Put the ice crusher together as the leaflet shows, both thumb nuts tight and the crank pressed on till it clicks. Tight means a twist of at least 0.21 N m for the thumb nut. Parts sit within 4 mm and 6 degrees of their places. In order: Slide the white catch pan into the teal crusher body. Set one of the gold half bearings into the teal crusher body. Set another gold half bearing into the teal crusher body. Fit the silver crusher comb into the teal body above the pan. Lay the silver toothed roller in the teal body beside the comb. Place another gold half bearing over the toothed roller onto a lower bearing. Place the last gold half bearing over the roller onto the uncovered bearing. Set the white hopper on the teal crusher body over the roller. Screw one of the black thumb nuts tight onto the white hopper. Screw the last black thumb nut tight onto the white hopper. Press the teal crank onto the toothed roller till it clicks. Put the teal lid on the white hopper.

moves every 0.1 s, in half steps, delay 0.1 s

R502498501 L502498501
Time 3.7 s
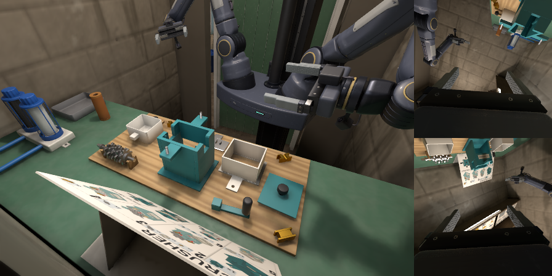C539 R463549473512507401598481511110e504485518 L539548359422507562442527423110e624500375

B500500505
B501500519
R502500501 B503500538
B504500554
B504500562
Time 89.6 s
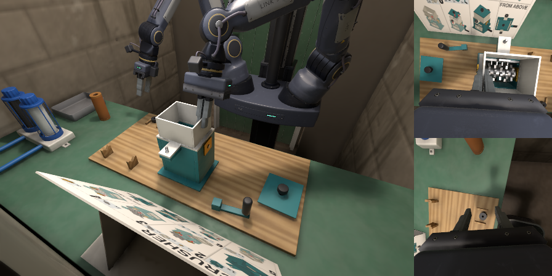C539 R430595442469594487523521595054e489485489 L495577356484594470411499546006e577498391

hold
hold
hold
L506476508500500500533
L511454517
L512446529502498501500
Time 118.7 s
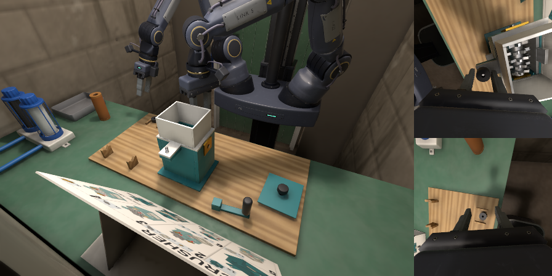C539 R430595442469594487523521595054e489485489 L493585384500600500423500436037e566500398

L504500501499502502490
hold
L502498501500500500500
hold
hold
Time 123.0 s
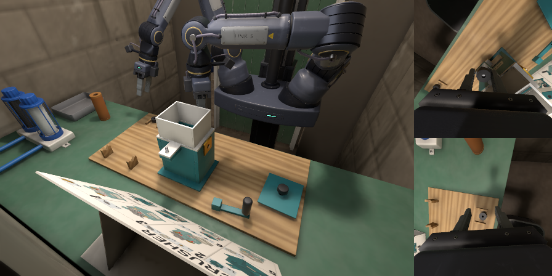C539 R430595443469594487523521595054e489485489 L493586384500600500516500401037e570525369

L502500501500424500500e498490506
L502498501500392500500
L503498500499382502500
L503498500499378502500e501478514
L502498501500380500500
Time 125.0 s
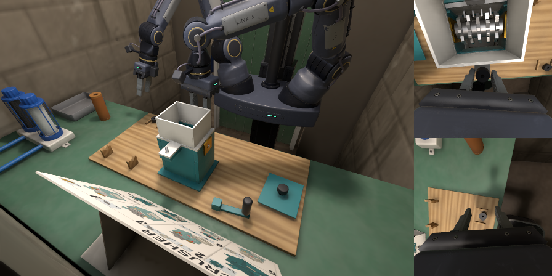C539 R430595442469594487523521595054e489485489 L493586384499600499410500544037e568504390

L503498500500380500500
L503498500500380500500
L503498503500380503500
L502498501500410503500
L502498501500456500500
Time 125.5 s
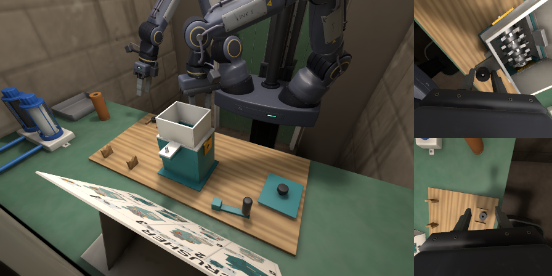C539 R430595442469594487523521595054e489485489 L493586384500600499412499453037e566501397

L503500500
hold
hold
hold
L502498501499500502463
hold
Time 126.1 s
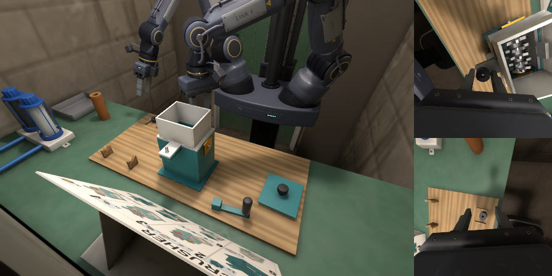C539 R430595442469594487523521595054e489485489 L493586384500600499417500444037e566500398

hold
hold
L503498500
Le502504491
hold
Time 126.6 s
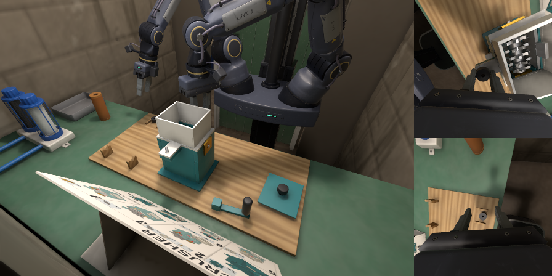C539 R430595443469594487523521595054e489485489 L493586384500600499417499444030e566500398

hold
L503498500500510500500
L503498500500550500500
L503498500500592500500
L503498500500612500500
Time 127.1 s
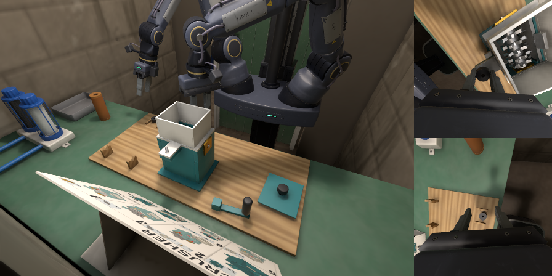C539 R430595443469594487523521595054e489485489 L493586384499600499403499474030e567501395

L503498500498616499500
L503498500498618499500
L503498500500616497500
L503498500500618497500e504522467
L503498500498616499500
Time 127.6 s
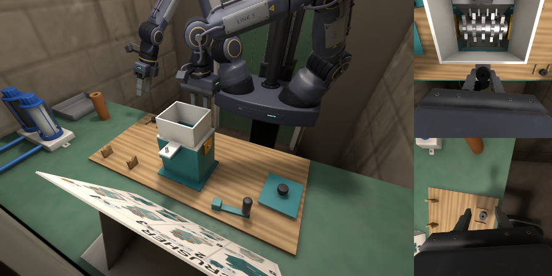C539 R430595442469594487523521595054e489485489 L494586384500600499429500570030e569505388

L502498501500616500500
L502500501498616499500
L502500501498618499500
L502500501498620499500
L502500501498618499500e502526473
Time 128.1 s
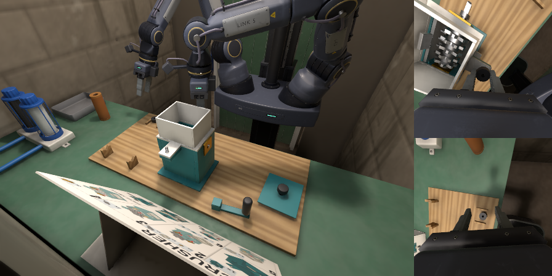C539 R430595442469594487523521595054e489485489 L494586384500600500514500599030e570509382

L502500501498616499500
L502500501500618500500
L502500501500616500500
L500500503500616500500
L500500503500616500500e500526479
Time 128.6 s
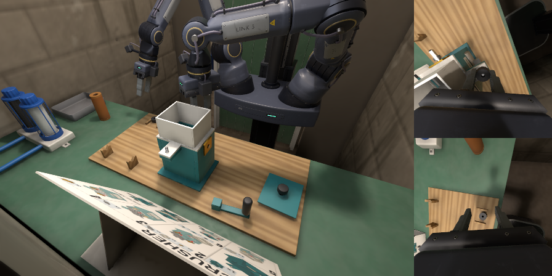C539 R430595442469594487523521595054e489485489 L493586384500600499596500529030e571515376

L502500504500618500500
L503500503500612500500
L503500503500586500500
L503500503500558500500
L503500503500542500500
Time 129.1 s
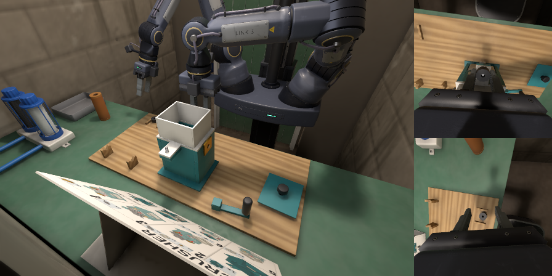C539 R430595442469594487523521595054e489485489 L493586384499600499588500452030e571519372

L503500503500540500500e498514493
L503500503500540500500
L503500503498540499500
L503500503498540499500
L503498503500538500500
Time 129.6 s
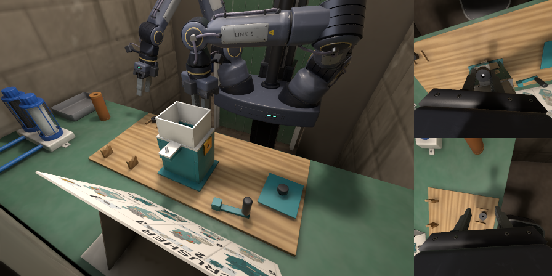C539 R430595443469594487523521595054e489485489 L493586384500600499562499422030e570522371

L502498501500524500500
hold
hold
L502498501500510500500
L502498501500518500500
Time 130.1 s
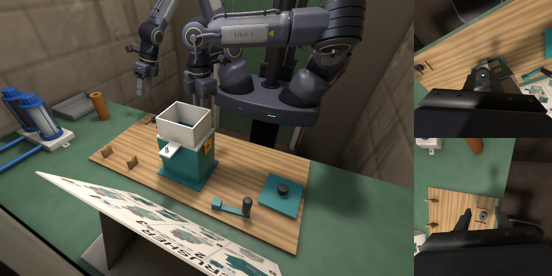C539 R430595442469594487523521595054e489485489 L493586384500600499553499415029e570522371

L502498501500524500500
L502498501500524500500
L502498501500516500500
hold
hold
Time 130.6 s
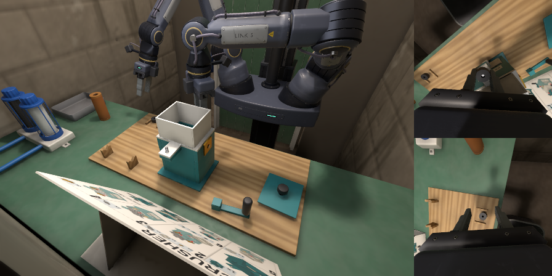C539 R430595442469594487523521595054e489485489 L493586384500600499539499408029e570523370

L502498501500502500511
hold
hold
hold
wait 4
R511516491501500496500
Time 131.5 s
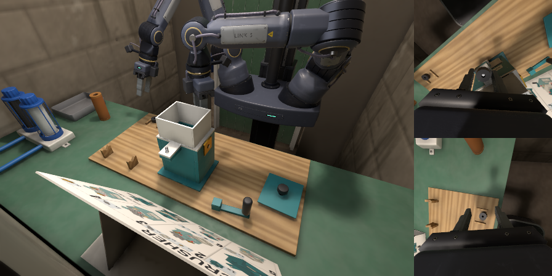C539 R430595443469594487523521595054e489485489 L493586384500600499539499408040e570523370

R520534480505500488500
R527552471508500478500
R533558467512500471500
R534558469513500469500
R529550475513500472500
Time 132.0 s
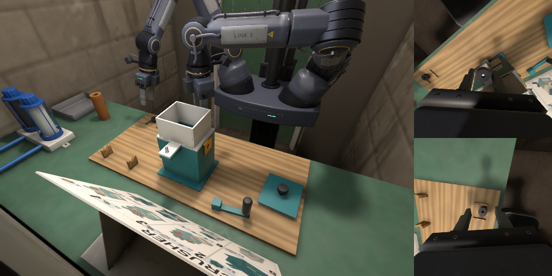C539 R435605437483598492526512596054e480489482 L493586384500600499539499408040e570523370

R523544482508500478500
R515536489504500485500
R508520496
R504506501501500498500
hold
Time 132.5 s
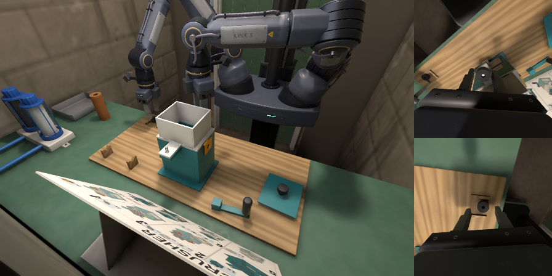C539 R440616433500600499527501596054e470496473 L493586384500600499539499408040e570523370

hold
R502510501500502500503
R502524501
R502532501
R503530500
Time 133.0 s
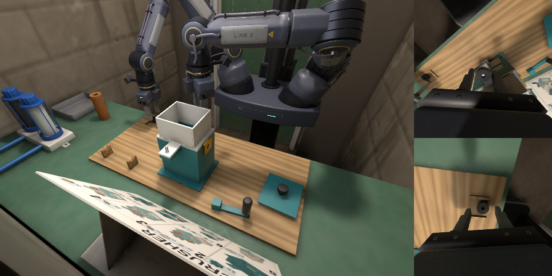C539 R439618433500600500528500596057e468497472 L493586384500600499539499408040e570523370

R503524500
R503516500
hold
R502500501
hold
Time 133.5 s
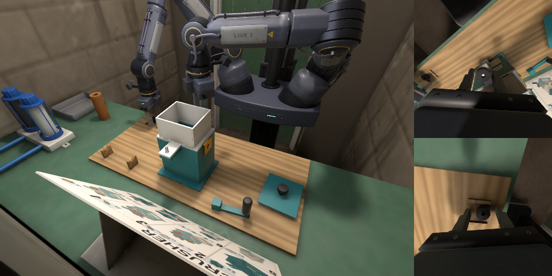C539 R439624433500600500528500596057e465500469 L493586384500600499539499408040e570523370

hold
R502498501500500500460
R502498501500500500460
R504498501500500500460
hold
R503498500500500500460
R502498501500500500465
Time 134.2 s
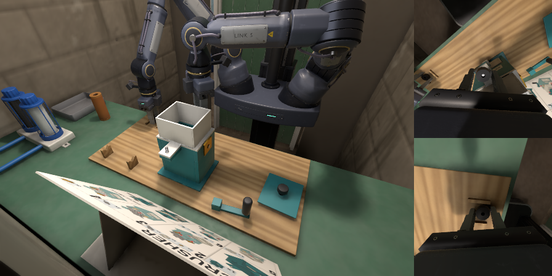C539 R440624433500600500528500596030e465500469 L493586384500600499539499408040e570523370

hold
R502498501
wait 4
R503472500 L502472501500500500516
R504446495500498500500 L504446501500498500500e502486507
R510426482500488500500 L511432499499488502500e509478508
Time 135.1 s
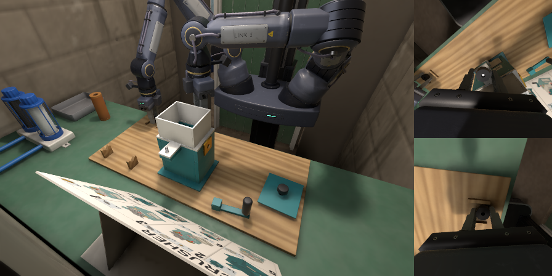C539 R439622433500600500528500596030e466499470 L493584384500600499539499408040e570523371

R515420466500474500500 L519440493499476502500
R522412446502460501500 L524452486497458503500
R528410432500448500500 L531466482496446505500
R533410420500442500500 L535478480496438505500
R535412415500438500500 L539484478496434505500
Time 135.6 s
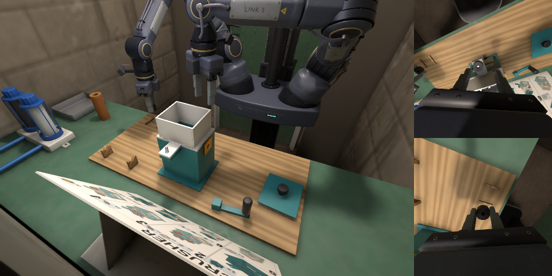C539 R444599420500600500496500600030e475492474 L498570381498600497566499425056e578513373

R536418410500438500500 L539490478498434506500
R537420406500436500500e490510471 L541494477496434507500e545478499
R539428407500438500500 L541498477498436506500
R538430404500436500500 L541500477498434509500
R538438404500438500500 L542504475498434509500
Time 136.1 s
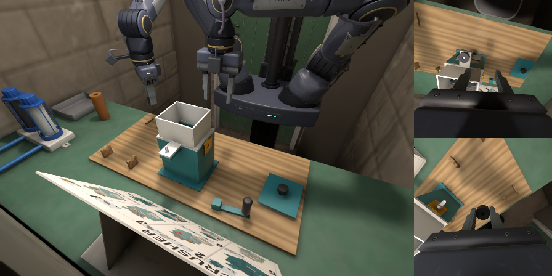C539 R452580399500600500448500585030e475493468 L507569375496600492595502469056e588508373

R538442404500438500500 L543508476498436509500
R538448401500436500500 L543508476499434510500
R538454404500436500500 L542510475499434510500
R538464404499434502500 L542512475501434511500
R536474407499436502500 L542514475501436511500e538486508
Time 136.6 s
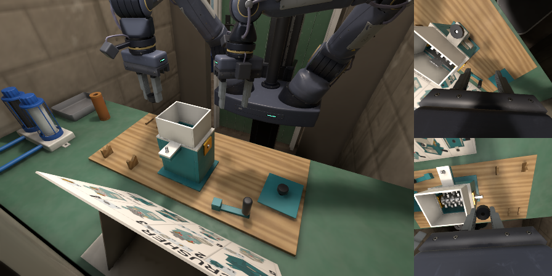C539 R463565371500600501408500538030e474501446 L518571368493599488594511533056e601501377

R536488407500436500500 L540516474500436513500e536488510
R533502413500438500500 L540516474500436513500e534488513
R530520423500444500500 L540518474501434514500
R523536441497454500500 L540520474501438514500
R518554457497462500500 L540524474501436514500
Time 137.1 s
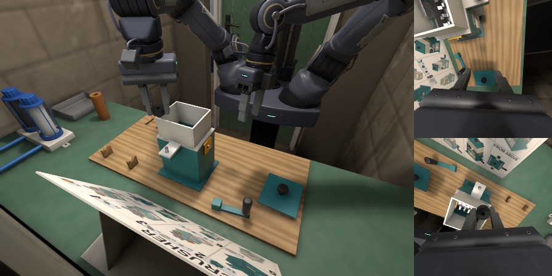C539 R470564351500600501401500489030e478512428 L528575362490598484563519575056e609498379

R512562471499474502500 L540524474501436514500
R508562484500486500500 L540526474503436515500
R505550494 L539526472503436515500
R500530500 L539528472504436517500
L536530473503436518500
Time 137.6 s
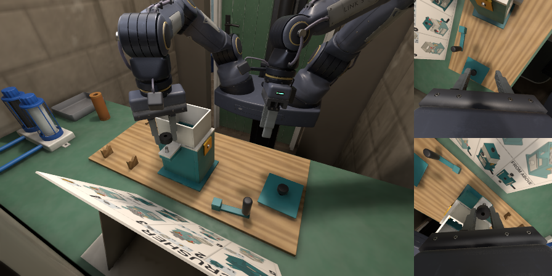C539 R473579343500600501405500469030e478520421 L538582354488597479509522597056e615494384

L536534473503438518500
L536536473503438518500
L534540471505438519500
L532542472505438519500e502506488
L529546472505440519500
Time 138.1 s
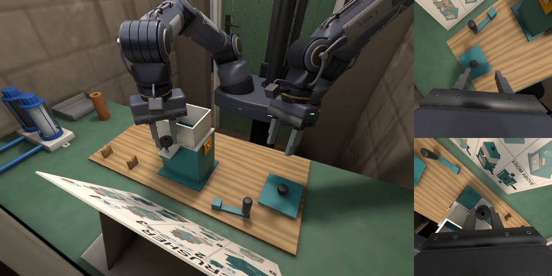C539 R473580343500600501405500469030e478520421 L548593345484595474447514584056e617494385

L526550472505442519500
L520550473504450517500
L513550475504460514500
L507548480502476510500
L500544484501488506500
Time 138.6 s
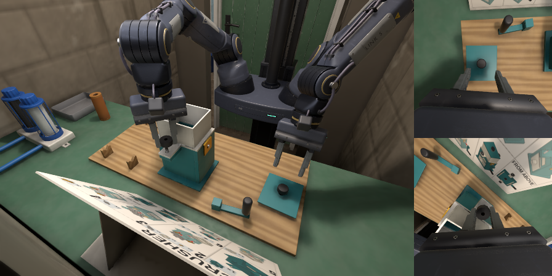C539 R473580343500600501405500469030e478520421 L553605339483594471416502555056e614496381

L499526492
L500508497498500499500
hold
L500498503
hold
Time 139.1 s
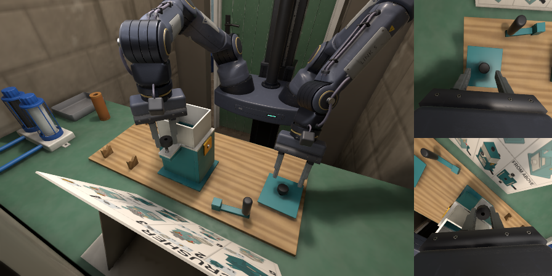C539 R473580343500600501405500469030e478520421 L553611336483594470414500550056e611499378

hold
hold
L497500503
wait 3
R500498503
R497498503498502499500
R495500503
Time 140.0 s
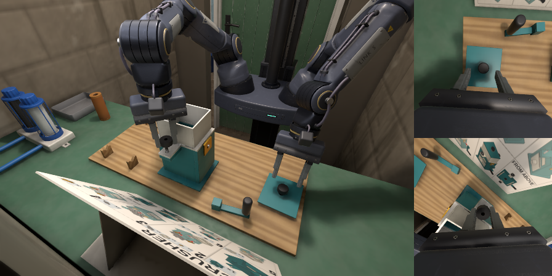C539 R473580343500600501405500469030e478520421 L552611336483594470414500551056e611499378

R497504503
R500506503
R502506501
R500506503
R500508503
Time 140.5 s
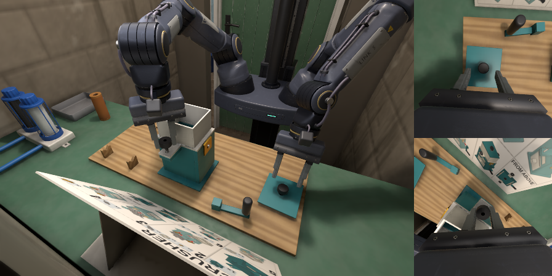C539 R472581343501600500405501470030e477520422 L552611336483594470414500551056e611499378

R500506503
R500506503
R500506503
R500508503
R502506501
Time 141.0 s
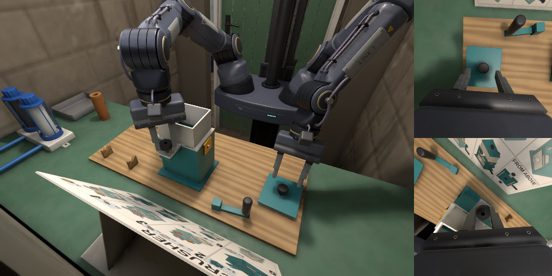C539 R472584343501600500405501470030e477520422 L552611336483594470414500551056e611499378

R502506501
R500504503
hold
hold
R502502501500546500500e501504498
R502500501500592500500
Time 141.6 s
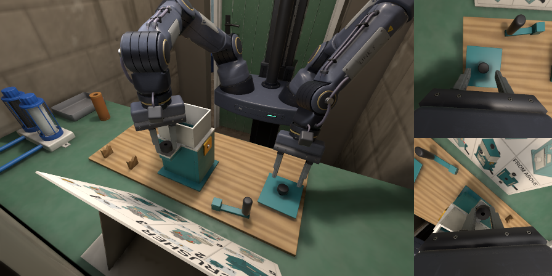C539 R472585343500600500404500473030e477521422 L552611336483594470414500551056e610499378

R500500503500614500500
R500500503500618500500
R500500503500616500500
R500500503500616500500
R500500503500616500500e509498495
